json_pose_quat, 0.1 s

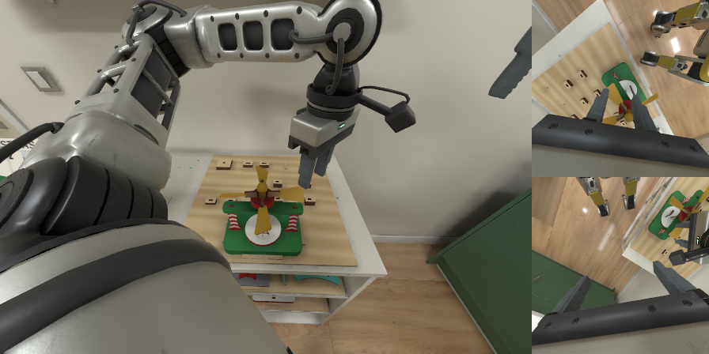R 341 -21 462, 0 0 -100, 0 100 0, 110. L 334 179 279, -1 1 -100, -100 1 1, 40. Base. Head 46 42. Camera 98 60 498, 52 54 -67, 72 -69 0
{"right": {"position": [0.341, -0.021, 0.462], "rotation": [0.000, 0.000, 1.000, 0.000], "gripper": 0.110}, "left": {"position": [0.334, 0.179, 0.279], "rotation": [0.000, -0.705, 0.709, 0.006], "gripper": 0.040}, "base": [0.000, 0.000, 0.000], "head": [0.804, 0.732]}

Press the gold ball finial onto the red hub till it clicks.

{"left": {"position": [0.344, 0.158, 0.281], "rotation": [0.000, -0.704, 0.710, 0.003]}, "head": [0.803, 0.731]}
